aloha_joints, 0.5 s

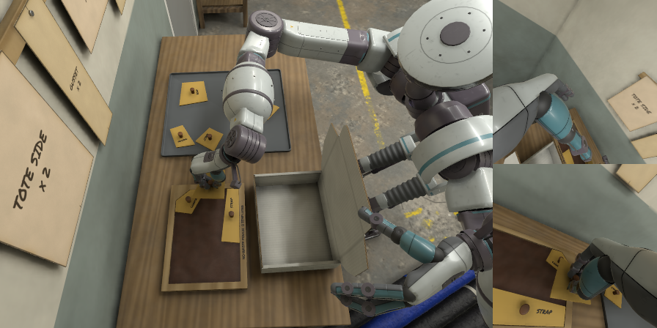R joints 136 18 -91 94 64 -97 99, 808 73 955, -2 2 -100, 91 -42 -3, 6, tips 21 44 153, 34 69 155, 9 70 154. L joints 61 74 33 133 74 -89 118, 563 424 1286, 73 -60 -34, -59 -80 15, 119, tips 21 14 152, 30 -130 154, 6 -130 154. Torso joints 280. Base. Camera 768 520 1834, -8 -49 -87, -98 19 -1
[1.070, 1.300, 0.584, 2.318, 1.291, -1.558, 2.060, 1.00, 0.021, 0.014, 0.152, 0.030, -0.130, 0.154, 0.006, -0.130, 0.154, 2.370, 0.310, -1.587, 1.641, 1.121, -1.693, 1.722, 0.05, 0.021, 0.044, 0.153, 0.034, 0.069, 0.155, 0.009, 0.070, 0.154, 0.280, 0.000, 0.000, 0.000]

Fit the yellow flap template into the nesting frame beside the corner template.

[1.064, 1.301, 0.591, 2.317, 1.295, -1.555, 2.060, 1.00, 0.021, 0.013, 0.152, 0.030, -0.130, 0.154, 0.006, -0.130, 0.154, 2.319, 0.194, -1.614, 1.538, 1.079, -1.721, 1.830, 0.00, 0.021, 0.047, 0.152, 0.034, 0.067, 0.154, 0.009, 0.070, 0.153, 0.279, 0.000, 0.000, 0.000]
